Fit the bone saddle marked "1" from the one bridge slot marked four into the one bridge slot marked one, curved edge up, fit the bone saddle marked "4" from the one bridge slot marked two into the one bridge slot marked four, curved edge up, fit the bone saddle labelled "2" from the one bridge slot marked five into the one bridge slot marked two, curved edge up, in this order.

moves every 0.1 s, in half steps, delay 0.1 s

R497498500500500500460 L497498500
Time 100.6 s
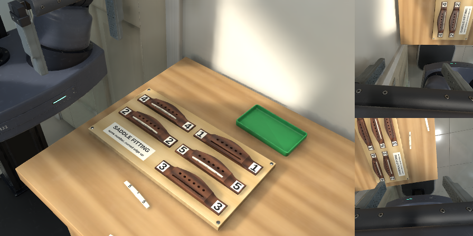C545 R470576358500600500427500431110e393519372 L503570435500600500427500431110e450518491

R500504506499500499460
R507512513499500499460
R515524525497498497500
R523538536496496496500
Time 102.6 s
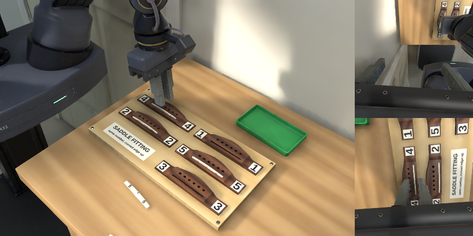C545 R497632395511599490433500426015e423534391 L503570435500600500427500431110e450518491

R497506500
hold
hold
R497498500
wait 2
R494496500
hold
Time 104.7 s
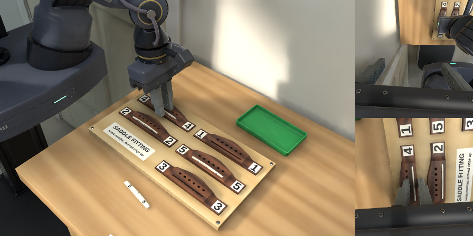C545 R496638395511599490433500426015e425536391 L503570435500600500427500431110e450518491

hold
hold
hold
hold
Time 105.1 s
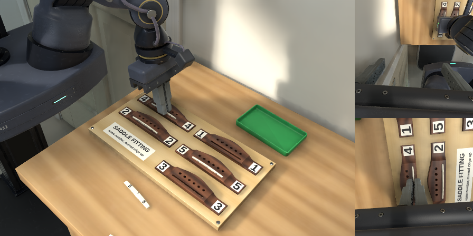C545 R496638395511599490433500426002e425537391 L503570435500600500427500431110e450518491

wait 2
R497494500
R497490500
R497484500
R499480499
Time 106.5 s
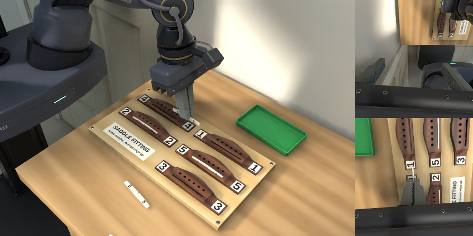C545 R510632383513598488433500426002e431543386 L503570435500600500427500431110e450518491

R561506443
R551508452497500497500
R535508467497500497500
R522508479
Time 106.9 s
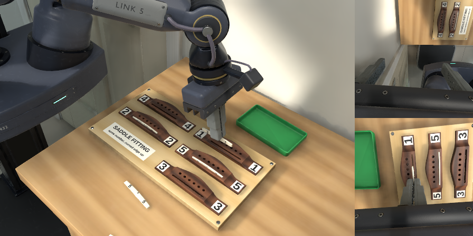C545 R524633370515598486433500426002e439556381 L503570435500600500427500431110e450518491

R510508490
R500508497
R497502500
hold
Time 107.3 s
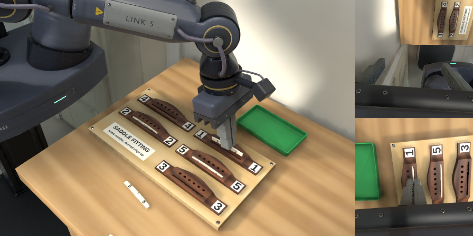C545 R527635367516598485433500426002e441560380 L503570435500600500427500431110e450518491

hold
hold
R497502500
R497506500
R497508500
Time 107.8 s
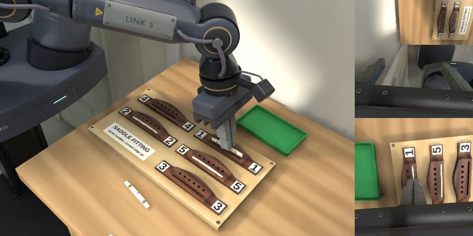C545 R527636367516598485433500426002e441560380 L503570435500600500427500431110e450518491

R497506500
R496504501
hold
R494502503
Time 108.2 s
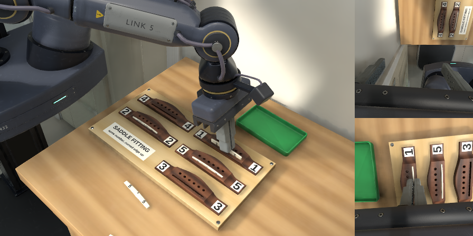C545 R527637367516598485433500426002e442561380 L503570435500600500427500431110e450518491

hold
hold
R497498503
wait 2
R496500501503500503500
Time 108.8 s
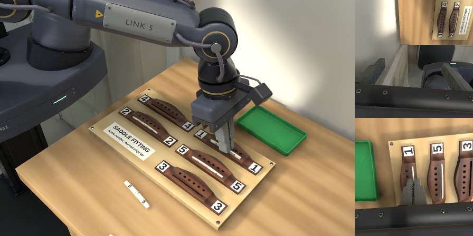C545 R527637367516598485433500426002e441560381 L503570435500600500427500431110e450518491

R496502501507500507500
R496504501507500507500
R497506503504500504500
hold
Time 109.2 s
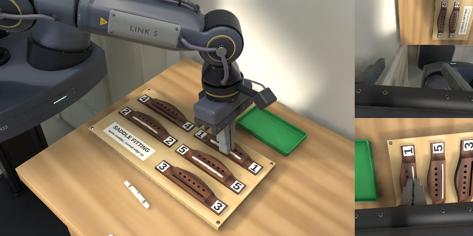C545 R527638367512599489433500426002e443564380 L504570435500600500427500431110e450518491

hold
R497502500503500500500
hold
hold
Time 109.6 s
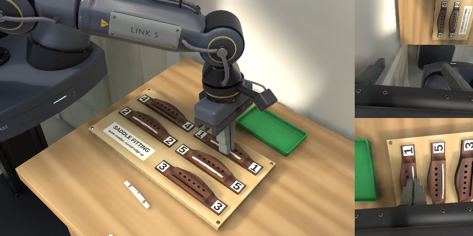C545 R527638367512599489433500426002e443565379 L503570435500600500427500431110e450518491

R497498500500500500500
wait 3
R497498500500500500513
hold
R499500501
hold
hold
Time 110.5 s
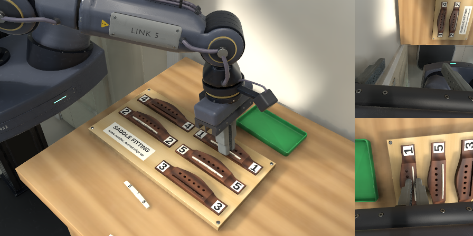C545 R527638367512599489433500426014e443565379 L503570435500600500427500431110e450518491

hold
R497498500
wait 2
R497492500
R496488501
R490482504
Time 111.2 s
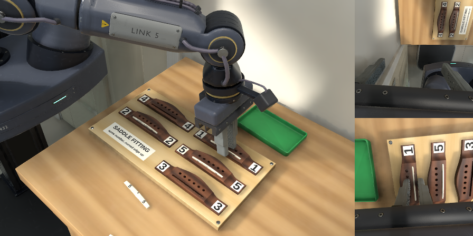C545 R527638367512599489433500426015e443565379 L503570435500600500427500431110e450518491

R481478506
R466478513
R444482522
R424486530
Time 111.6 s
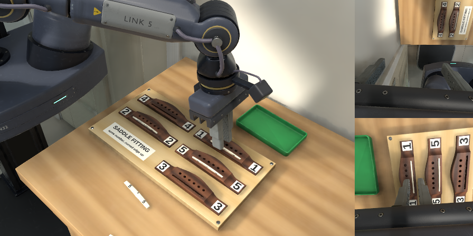C545 R523634369512599489433500426015e440558380 L503570435500600500427500431110e450518491

R410488535
R404494538
R404500538
R414504534
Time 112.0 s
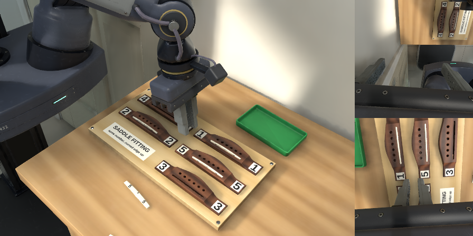C545 R506632376512599489433500426015e428540382 L503570435500600500427500431110e450518491

R421506533
R438510525
R456514517
R476518509
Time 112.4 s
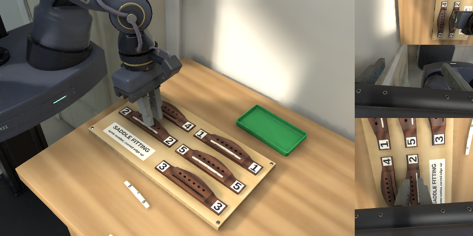C545 R490634383512599489433500426015e419531385 L503570435500600500427500431110e450518491

R490518504
R496514501
R497508500
hold
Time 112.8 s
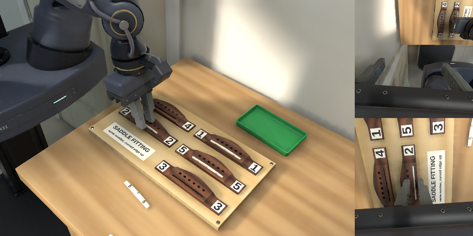C545 R487638385512599489433500426015e419531386 L504570435500600500427500431110e450518491

hold
R497500500500500500485
hold
hold
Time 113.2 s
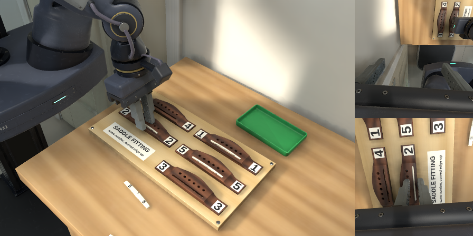C545 R487638384512599489433500426014e419531386 L503570435500600500427500431110e450518491

hold
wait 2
R499494501
R499488501
R499482501
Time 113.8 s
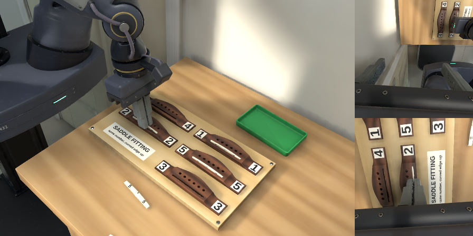C545 R487638384511599489433500426002e419531386 L503570435500600500427500431110e450518491

R499478501
R501478504
R507480510499500499500
R518482522497500497500
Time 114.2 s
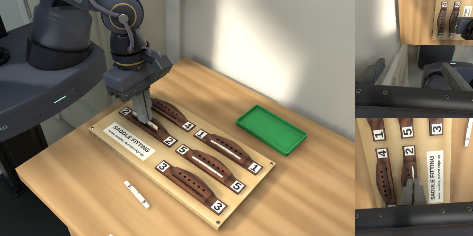C545 R487634385512599489433500426002e417530386 L503570435500600500427500431110e450518491

R527488532496500496500
R531498536496500496500
R531508536497500494500
R520512525499500496500
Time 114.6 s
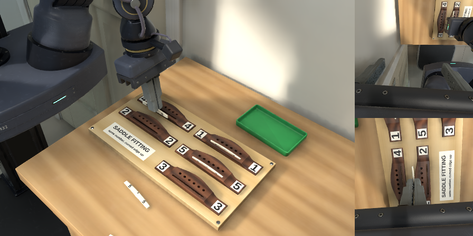C545 R493632391514598487433499426002e420531391 L503570435500600500427500431110e450518491

R511512515497500497500
R503510506
R499508501
hold
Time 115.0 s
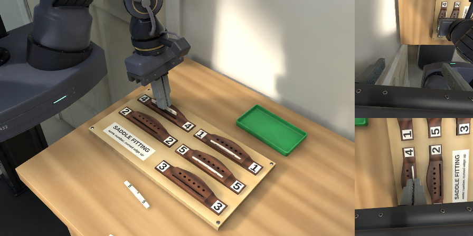C545 R497635395516598485433500426002e423534394 L503570435500600500427500431110e450518491

hold
hold
R499502501
R499506501
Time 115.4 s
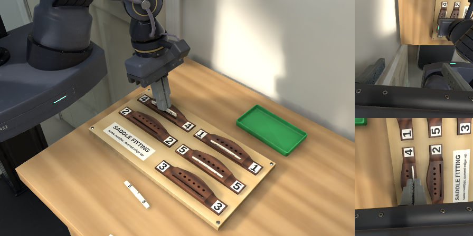C545 R497635395516598485433500426002e423534394 L503570435500600500427500431110e450518491

R497506500
R497504500
R497504500
R496504501
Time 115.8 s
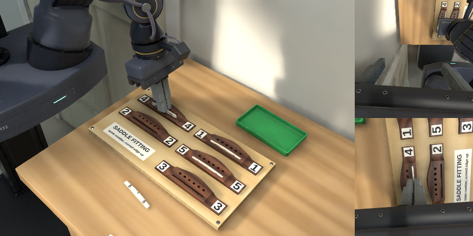C545 R497637395516598485433499426002e423535394 L503570435500600500427500431110e450518491

hold
R496500501
hold
R496498501
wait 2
R496500501504500504500
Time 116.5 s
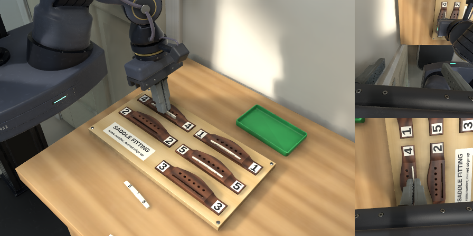C545 R496638395516598485433500426002e423535395 L504570435500600500427500431110e450518491

R496504501507500507500
R497506500507500507500
R497506500504500504500
hold
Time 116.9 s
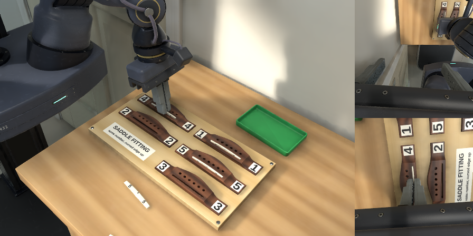C545 R496638395513599488433500426002e425536392 L503570435500600500427500431110e450518491

hold
hold
R497498500
hold
hold
hold
R497500500500500500513
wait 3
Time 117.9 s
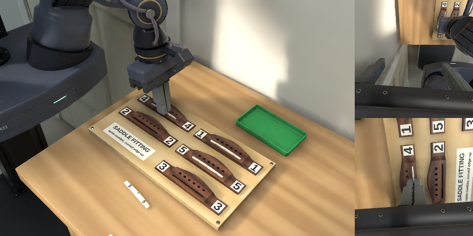C545 R496638395512599489433500426002e425536392 L503570435500600500427500431110e450518491

hold
hold
hold
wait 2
R499498501
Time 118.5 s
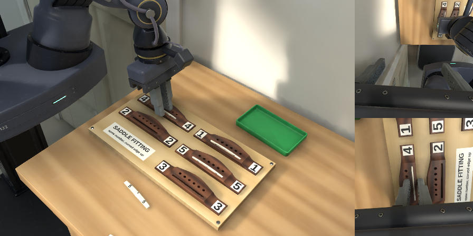C545 R496638395512599489433499426014e425536392 L503570435500600500427500431110e450518491

R499496501
R499492501
R500486497
R503480489
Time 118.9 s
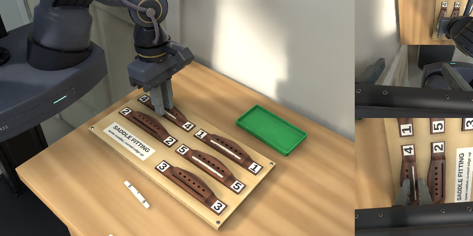C545 R496637395512599489433500426015e425536392 L504570435500600500427500431110e450518491

R511478476
R521480458
R532484440
R541488424
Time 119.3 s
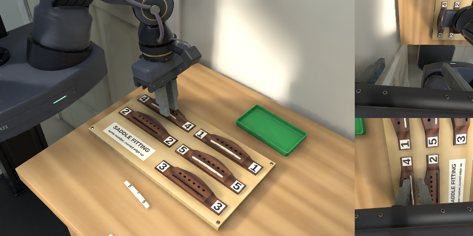C545 R500634388512599489433500426015e425536389 L503570435500600500427500431110e450518491

R547494415
R548498411
R544500418
R541502426
